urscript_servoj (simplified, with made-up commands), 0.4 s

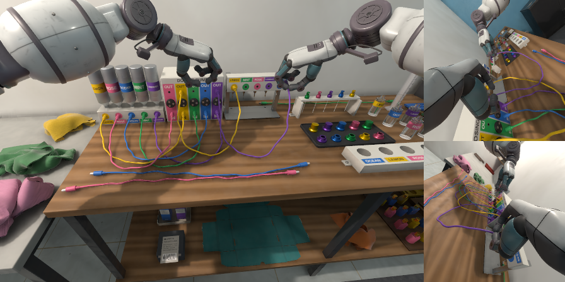R joints 137 58 -97 81 133 -57 -68, 859 -306 982, 26 15 -95, 21 96 21, 0, tips 24 47 133, 28 67 135, 9 54 89. L joints 128 33 -82 82 112 -52 -45, 874 -28 1002, 27 -20 -94, -7 97 -23, 4, tips 24 -40 133, 27 -76 135, 8 -54 93. Torso joints 285. Base. Head -5 38. Camera 262 -7 1246, 78 -6 -62, -8 -100 0
right: servoj([2.3894, 1.0078, -1.6845, 1.4173, 2.3134, -1.0001, -1.1835])
right: rq_move(255)
right: set_thumb([0.024, 0.047, 0.133])
right: set_index([0.028, 0.067, 0.135])
right: set_middle([0.009, 0.054, 0.089])
left: servoj([2.2422, 0.5723, -1.4300, 1.4373, 1.9621, -0.9013, -0.7923])
left: rq_move(246)
left: set_thumb([0.024, -0.040, 0.133])
left: set_index([0.027, -0.076, 0.135])
left: set_middle([0.008, -0.054, 0.093])
set_torso([0.285])
set_base([0.000, 0.000, 0.0000])
set_head([-0.0805, 0.6661])

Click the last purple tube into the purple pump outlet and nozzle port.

right: servoj([2.3094, 0.9050, -1.6265, 1.2473, 2.3960, -1.1034, -1.3925])
right: set_thumb([0.025, 0.051, 0.131])
right: set_index([0.028, 0.064, 0.133])
left: servoj([2.2325, 0.5663, -1.4285, 1.4230, 1.9627, -0.9001, -0.8052])
left: rq_move(245)
left: set_thumb([0.024, -0.041, 0.133])
left: set_middle([0.008, -0.054, 0.092])
set_torso([0.286])
set_base([0.000, 0.000, -0.0001])
set_head([-0.0791, 0.6661])
